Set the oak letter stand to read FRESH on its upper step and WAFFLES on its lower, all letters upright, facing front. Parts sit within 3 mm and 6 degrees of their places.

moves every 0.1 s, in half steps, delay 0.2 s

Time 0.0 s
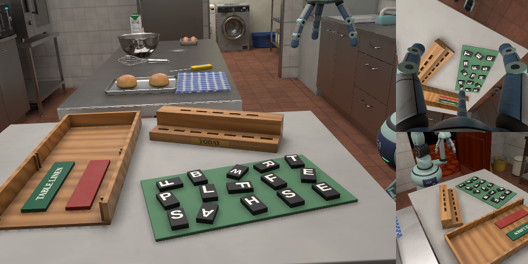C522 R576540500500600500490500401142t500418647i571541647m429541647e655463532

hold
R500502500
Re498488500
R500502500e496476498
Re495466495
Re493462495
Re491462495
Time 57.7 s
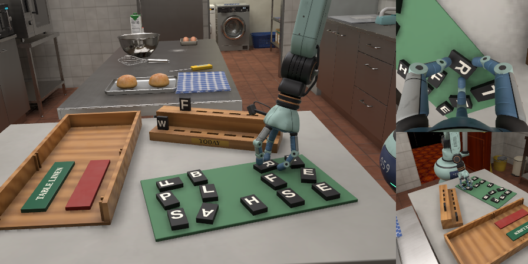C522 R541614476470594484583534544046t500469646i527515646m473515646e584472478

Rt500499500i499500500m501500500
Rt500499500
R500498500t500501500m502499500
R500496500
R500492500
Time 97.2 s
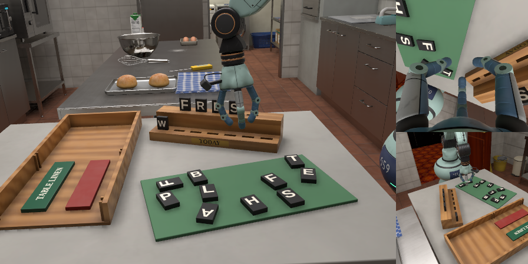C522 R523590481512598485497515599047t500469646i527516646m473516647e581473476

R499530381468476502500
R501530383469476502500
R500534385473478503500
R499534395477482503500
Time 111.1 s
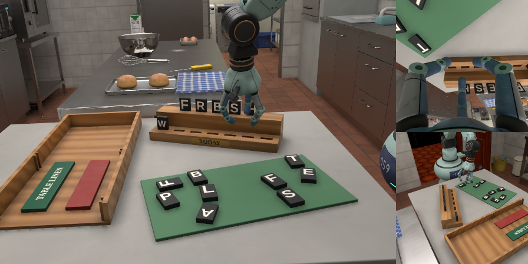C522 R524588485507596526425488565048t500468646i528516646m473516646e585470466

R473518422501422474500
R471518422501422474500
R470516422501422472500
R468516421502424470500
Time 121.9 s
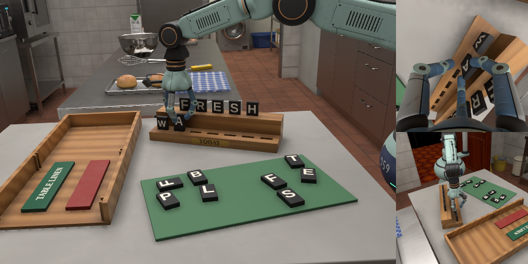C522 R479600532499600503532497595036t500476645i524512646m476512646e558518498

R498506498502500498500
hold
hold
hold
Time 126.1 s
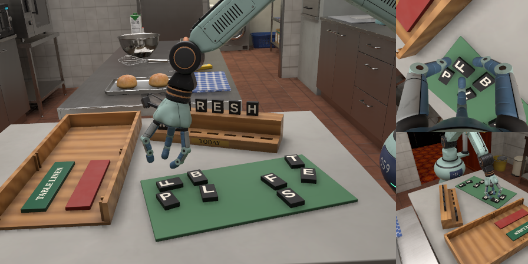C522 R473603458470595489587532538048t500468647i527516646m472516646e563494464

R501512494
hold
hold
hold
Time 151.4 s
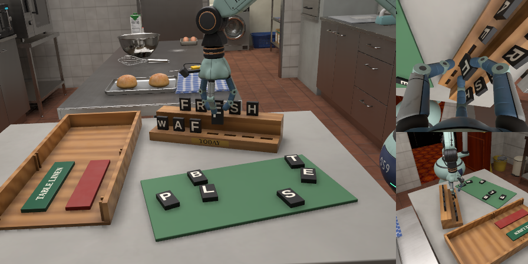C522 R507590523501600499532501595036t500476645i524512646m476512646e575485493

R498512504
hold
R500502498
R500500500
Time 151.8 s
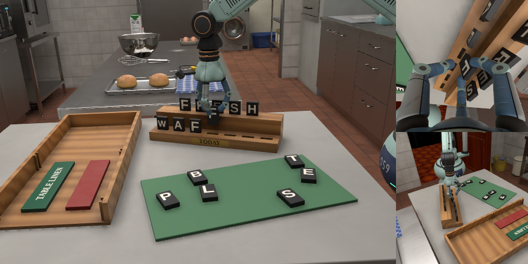C522 R505592527501600500534500594036t500476645i524512646m476512646e573487494

hold
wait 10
R499512490503498510500
R500524482506494519500
R504522486500494516500
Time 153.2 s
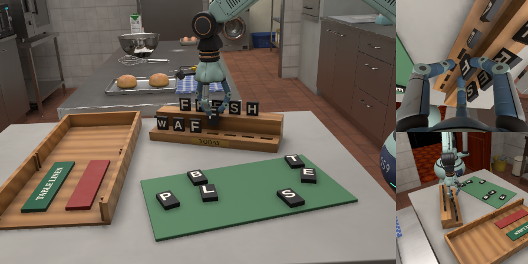C522 R505593527500600500534500594036t500476645i524512646m476512646e574486493

R504512499490498513500
R503508506
R503506506
R504506502
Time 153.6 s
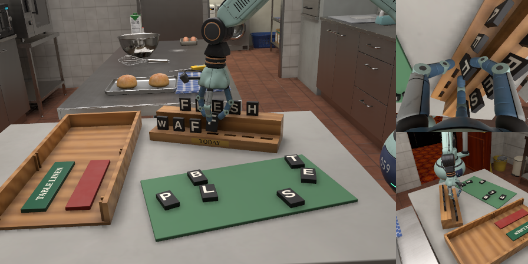C522 R506597524488599498531505595036t500476645i524512646m476512646e576484494

R504506502
R504504502502500498500
R502504498509500493500
R496508487518500486500
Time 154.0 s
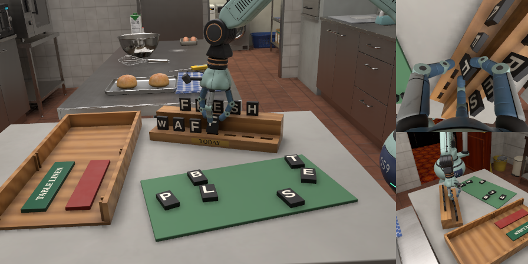C522 R506598525488599498531506595036t500476645i524512646m476512646e575485494

R490510483525502481500
R488512484524502483500
R487512488520500486500
R491512493513500492500
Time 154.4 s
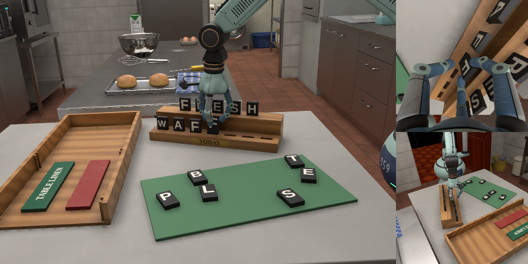C522 R505600523499599511532489594036t500476645i524512646m476512646e571488489

R495510495507500495500
hold
hold
hold
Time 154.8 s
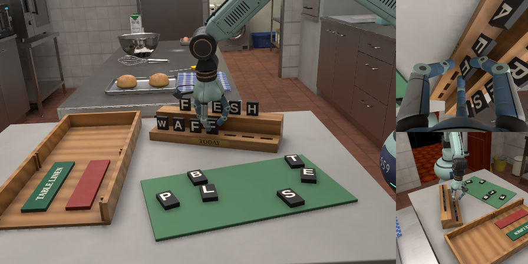C522 R504602522505598519531480593036t500476645i524512646m476512646e568491487

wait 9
R500500498
R502496498t500499500i496499499m504500499
R502494500t500496501i499502500m501502500
R502492500t500494501i503504500m498504501
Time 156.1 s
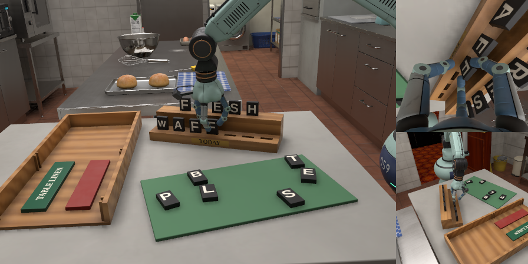C522 R504602522505598519531480593036t500476645i524512646m476512646e568491487

Rt500494501i503504500m497504501
Ri503503500
hold
hold
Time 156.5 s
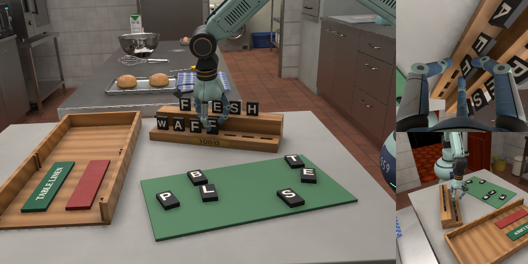C522 R504601522505598519531480593045t500470646i527515646m474515647e569490487

Ri500499500
hold
hold
R500494500
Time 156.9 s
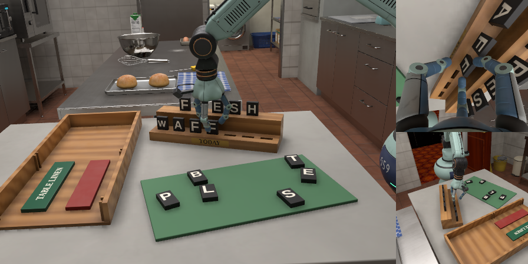C522 R504601522505598519531480593048t500469646i528516647m473516647e569490487

R500488500
R500480500
R500474496
R498466471494496499500
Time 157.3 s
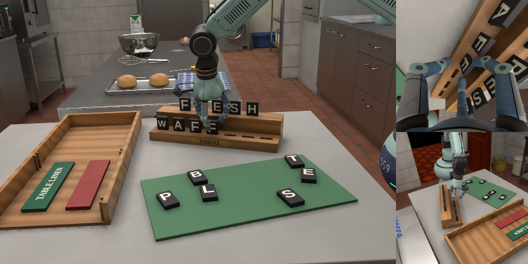C522 R504600522505598519531480593047t500469646i528515646m473516647e569489486

R495466441486492498500
R493482410476488497500i500501500
R492500388470484496500
R491512378464478498500
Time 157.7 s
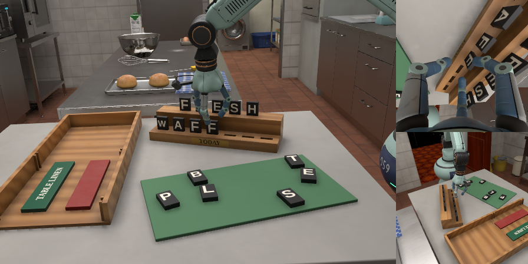C522 R504593513505599513527486595047t500469646i528515646m473516647e571485483

R493518378462478499500
R491520378460478501500
R491520376457476503500
R491522376457476505500
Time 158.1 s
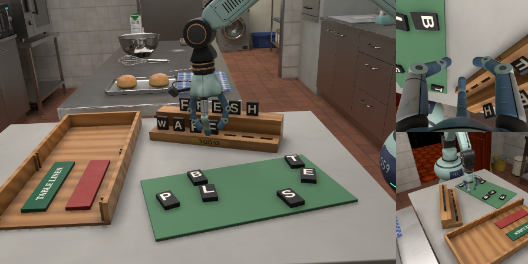C522 R502595486506599489512511599048t500468646i528516647m473516647e569486478

R491524380461480507500
R491526392467484506500
R493528410473488505500
R496530439481492506500
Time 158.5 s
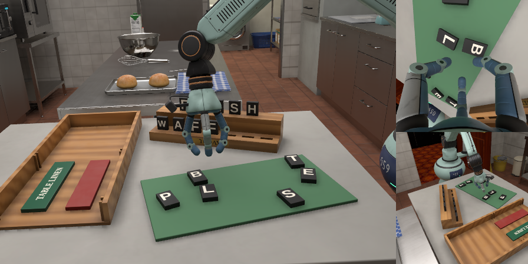C522 R500600459506592462495538592048t500468646i528516647m473516647e565492473

R497530459487494504500
R498520482
R501512494
hold
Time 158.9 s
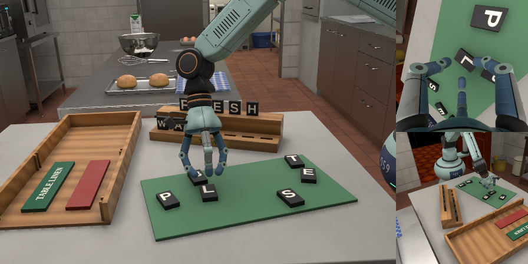C522 R499605447507588453488548587048t500468646i528516647m473516647e562495471

R500502500
hold
hold
R500510504500502500500
R499520506
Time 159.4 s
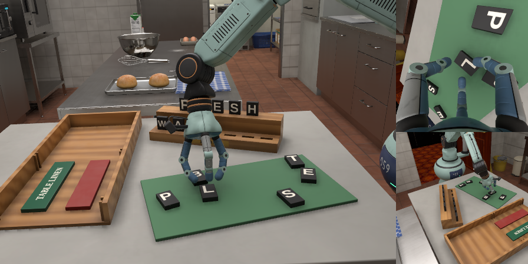C522 R499606447506587452488548587048t500468646i528516647m473516647e562496471

R500528504500502500500
R500528502
R500522500
R500514500
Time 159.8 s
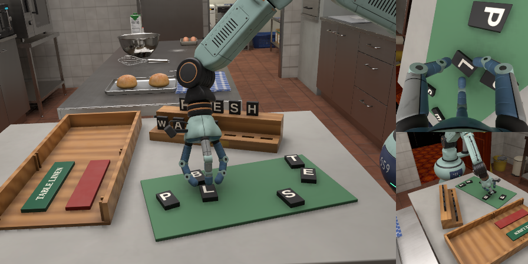C522 R499611447506587452489549587048t500468646i528516647m473516647e560499471

hold
R500504500
hold
hold
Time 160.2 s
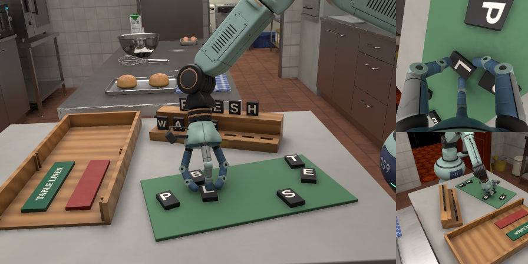C522 R499613448506588452489548587047t500468646i527515646m473515646e560500471

R502502498t500504500i496499500m504499500
R502500498
Rt500504500i496499500
Rt500500499i499500500
Rt500499500
R500498500
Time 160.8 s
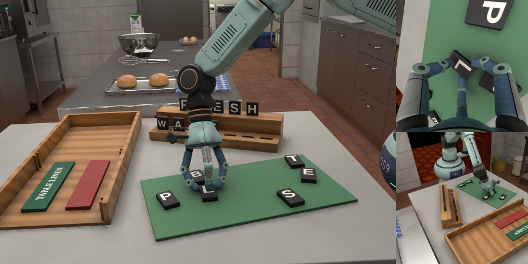C522 R499613447506588452489548587041t500472646i525514646m475514647e560500471

R500496500
R500492500
R500482496502500500500
R501470492504500500500
R500464484512500501500
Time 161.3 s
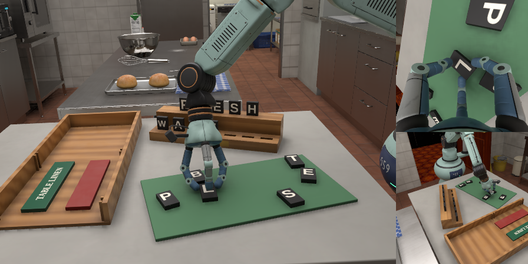C522 R499611447506588452489548587042t500471646i525514646m475514647e560499471

R503464478522500503500
R503468474536500502500
R503472474546500504500
R503470478548500506500
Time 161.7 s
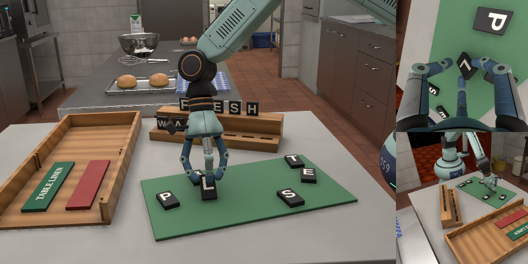C522 R500604444504594467489533594042t500471646i525514646m475514647e565491464

R502468484542500505500
R499476492526500503500
hold
hold
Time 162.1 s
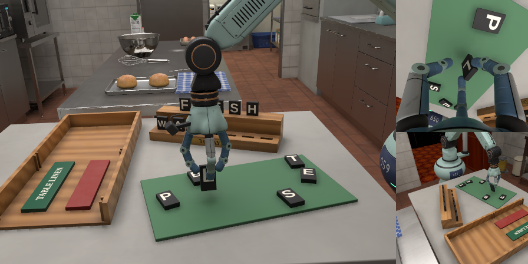C522 R500598441501600494488506599042t500471646i525514646m475514647e570486455

hold
hold
hold
hold
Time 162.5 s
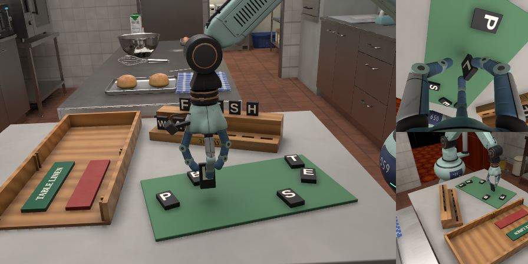C522 R500598441501600495488505599042t500471646i525514646m475514647e570486455

hold
hold
R507494523500502500500t500501500i498499499m503499499
R512488550502506500500t500503499i495497498m505498498
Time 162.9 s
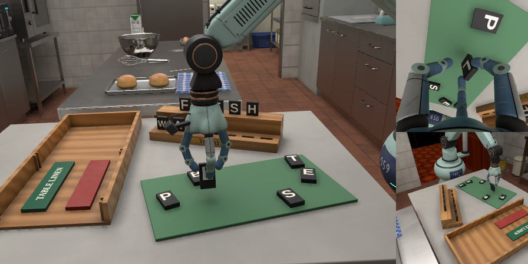C522 R500598441501600495488505599042t500471646i525514646m475514647e570486455

R519484577502510500500t500504499i494497498m506497498
R522484596502514500500
R525486608502516498500
R526486614502518498500
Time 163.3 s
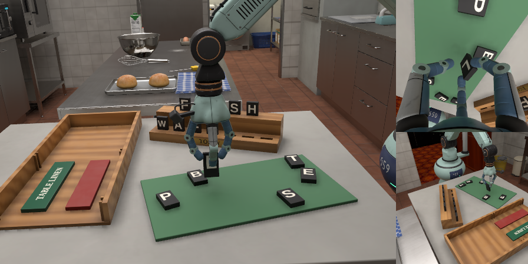C522 R503596453500600495494505600038t500474645i524513646m476512646e572482459

R528486616502520498500
R528484616504522499500
R526484614504522499500
R526484614504522499500
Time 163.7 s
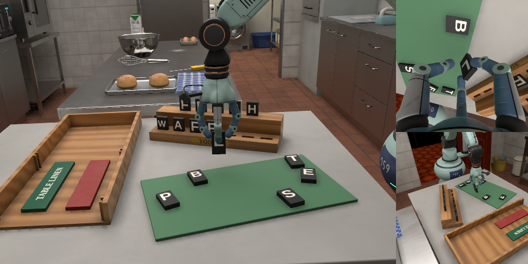C522 R509592482500600497510503599037t500475645i524512646m476512646e577477473

R528488616504522499500
R526490616504520499500
R522494601502514500500
R520500583502510500500
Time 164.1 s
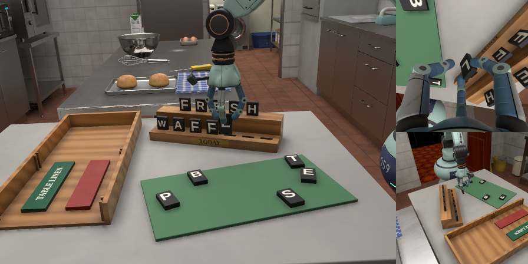C522 R514590503500600498524501597037t500475645i524512646m476512646e580475481

R515508560502508500500
R509516539502506498500
R504516519
R501510506
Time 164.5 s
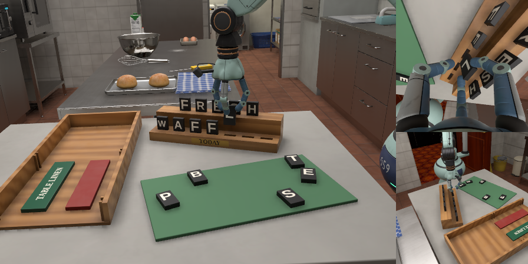C522 R518590520500600499532501595037t500475645i524512646m476512646e581476489

R500506500
hold
hold
hold
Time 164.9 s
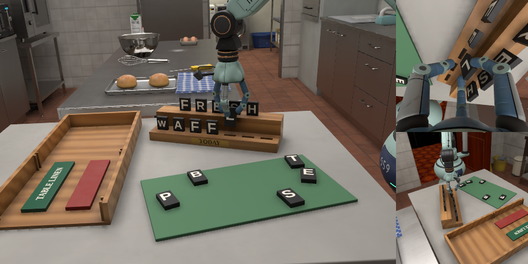C522 R519592521501600500533500595037t500475645i524512646m476512646e580478491

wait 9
R501512492501500510500
R502524484498498516500
R505522491492498515500
R504516502490500513500
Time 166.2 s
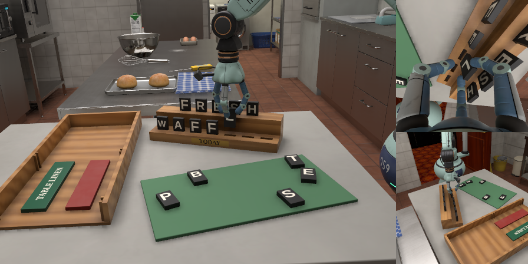C522 R518594520496600500532501595037t500475645i524512646m476512646e581477490

R503510508493500509500
R501506504
R502504502
R504504502500500498500
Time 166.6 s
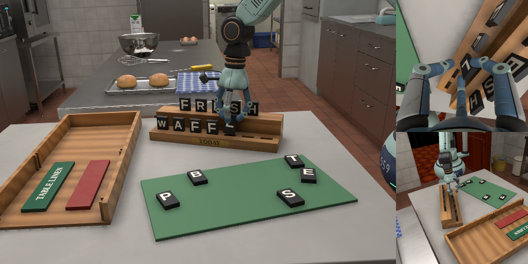C522 R519597520489599495531509595037t500475645i524512646m476512646e582477492

R504504502502500496500
R502506498509500493500
R498508488518502486500
R490510483525502481500
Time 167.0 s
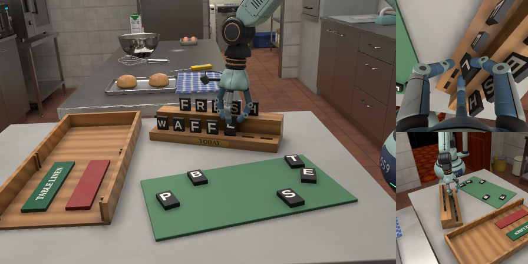C522 R520598521490599495531508595037t500475645i524512646m476512646e582477493

R486512484524502483500i495499499
R487512488520500486500
R493512493511500491500
R497510496507500495500
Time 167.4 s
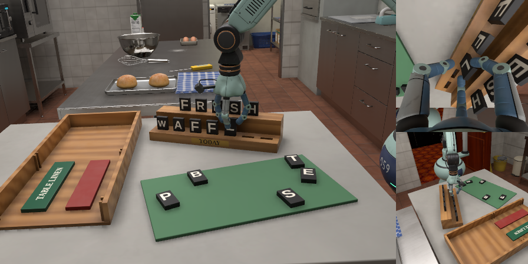C522 R518601518502599512532488594037t500475645i525512646m476512646e576481486

R499506496
hold
hold
hold
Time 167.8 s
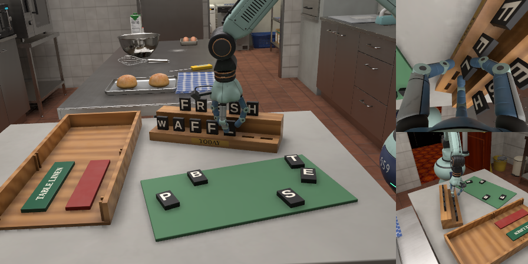C522 R517602517506599516532483593037t500475645i524512646m476512646e574482485

hold
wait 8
R500498500
R500496500t500498500i498500499m502501499
R502494500t500495501i501502500m499503500
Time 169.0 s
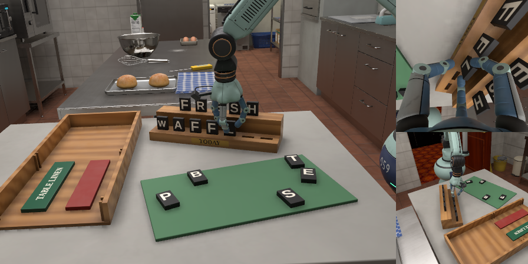C522 R517602517506599516532483593037t500475645i524512646m476512646e574482485

R502494500t500493501i503503500m497504500
R502494500i503503501m497504501
hold
R500500500m499501500
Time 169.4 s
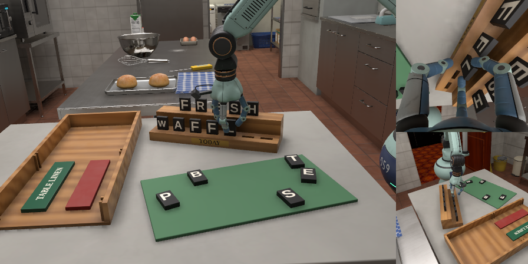C522 R518601517506599516532483593044t500470646i526514646m474515646e575481485

hold
hold
R500494500
R500488500
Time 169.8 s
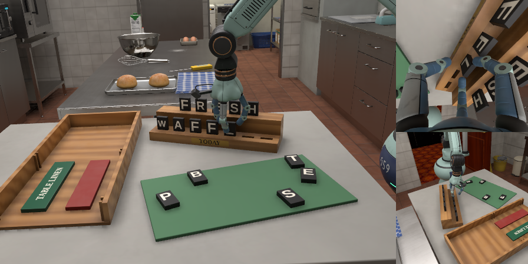C522 R518601517506599516532483593048t500468646i528516647m473516646e575481485

R500480500
R502472496498500500500
R519468480494500501500
R537468460488498502500
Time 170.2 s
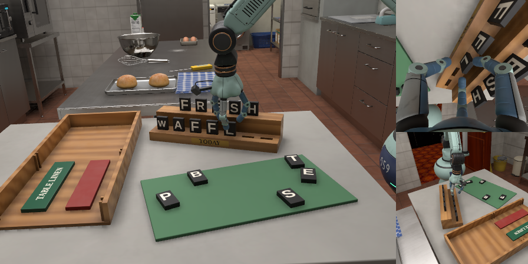C522 R518597517506599516532484593048t500468646i528516647m473516646e577479485

R556482437479496505500
R568498420473496507500
R575510415467494506500
R577516415465494508500
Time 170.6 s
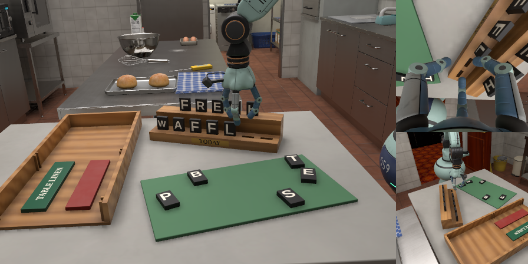C522 R529593504501600502530497595048t500468646i528516647m473516646e586470481

R579520413463494509500
R579520413461494509500
R577520417463496509500
R575524419467496510500
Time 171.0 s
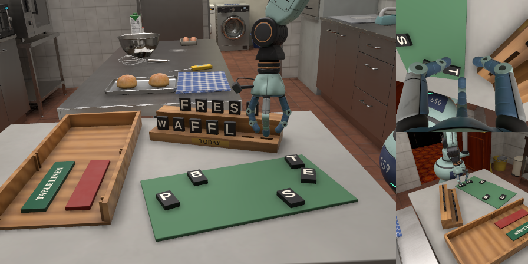C522 R544597487496598480525521595048t500468646i528516647m473516646e593466480

R566526426471496508500
R554526440477496505500
R538528456483498504500
R526528473490498503500
